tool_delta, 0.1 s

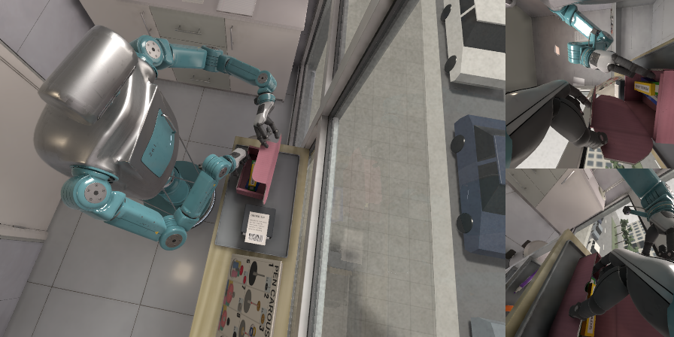R -13 1017 370, 28 95 -14, 46 0 89, 51, tips 16 2 125, 14 92 125, 6 43 73. L 95 899 434, 47 53 -70, 58 41 70, 39, tips 15 -9 124, 16 -83 125, 6 -44 74. Base. Camera 1082, 3 94 33, 100 -3 0

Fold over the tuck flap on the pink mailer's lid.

R497500494501500504499t500500500i501499500m500500500 L494508482507501501499t500500500i500501500m500500500 B500500500
